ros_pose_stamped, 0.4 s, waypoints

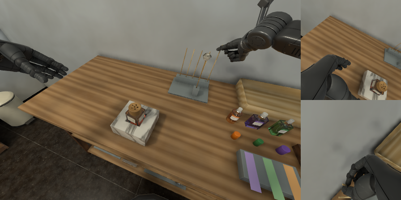R 687 -388 226, 74 39 -55, 22 -91 -35, 0, tips 18 26 125, 20 38 114, 5 34 93, -10 40 66, -21 40 59. L 467 237 269, -13 -75 -64, -92 -15 36, 96, tips 15 12 123, 21 -106 124, 4 -106 125, -13 -107 122, -28 -104 102. Base. Head -4 36. Camera 166 -7 458, 69 -6 -72, -8 -100 1
right_pose: {position: {x: 0.6874, y: -0.3881, z: 0.2256}, orientation: {x: -0.879, y: -0.025, z: -0.428, w: 0.209}}
right_gripper: {position: 0.0000}
right_thumb: {thumb_x: 0.0183, thumb_y: 0.0261, thumb_z: 0.1250}
right_index: {index_x: 0.0197, index_y: 0.0381, index_z: 0.1137}
right_middle: {middle_x: 0.0052, middle_y: 0.0340, middle_z: 0.0934}
right_ring: {ring_x: -0.0098, ring_y: 0.0404, ring_z: 0.0662}
right_little: {little_x: -0.0211, little_y: 0.0396, little_z: 0.0592}
left_pose: {position: {x: 0.4667, y: 0.2369, z: 0.2695}, orientation: {x: 0.735, y: -0.531, z: 0.187, w: 0.378}}
left_gripper: {position: 0.0960}
left_thumb: {thumb_x: 0.0150, thumb_y: 0.0120, thumb_z: 0.1231}
left_index: {index_x: 0.0211, index_y: -0.1057, index_z: 0.1242}
left_middle: {middle_x: 0.0040, middle_y: -0.1062, middle_z: 0.1253}
left_ring: {ring_x: -0.0126, ring_y: -0.1069, ring_z: 0.1215}
left_little: {little_x: -0.0282, little_y: -0.1044, little_z: 0.1022}
base: {forward: 0.0000, left: 0.0000, turn_left: 0.000}
head: {pan: -0.077, tilt: 0.632}

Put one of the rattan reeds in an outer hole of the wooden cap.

right_pose: {position: {x: 0.6874, y: -0.3881, z: 0.2376}, orientation: {x: -0.881, y: -0.023, z: -0.425, w: 0.209}}
right_thumb: {thumb_x: 0.0182, thumb_y: 0.0309, thumb_z: 0.1240}
right_index: {index_x: 0.0187, index_y: 0.0359, index_z: 0.1120}
right_middle: {middle_x: 0.0052, middle_y: 0.0339, middle_z: 0.0938}
right_ring: {ring_x: -0.0098, ring_y: 0.0403, ring_z: 0.0660}
right_little: {little_x: -0.0208, little_y: 0.0396, little_z: 0.0591}
left_pose: {position: {x: 0.4671, y: 0.2368, z: 0.2691}, orientation: {x: 0.735, y: -0.531, z: 0.187, w: 0.378}}
base: {forward: -0.0002, left: 0.0003, turn_left: 0.000}
